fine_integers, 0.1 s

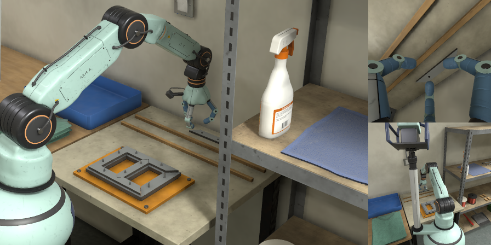R 579 209 75, 2 3 -100, 77 63 3, 51, tips 0 -34 135, 29 17 135, -29 17 135. Base. Camera -284 -1432 1059, 39 79 -47, 90 -44 1
57940,20893,7474,13431,28330,486,5136,0,-3354,13457,2898,1716,13513,-2926,1693,13475,0,0,0

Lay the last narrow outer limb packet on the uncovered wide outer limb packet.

62058,21340,5674,15659,27003,559,5197,0,-3358,13449,2887,1689,13488,-2939,1676,13451,-1,4,0
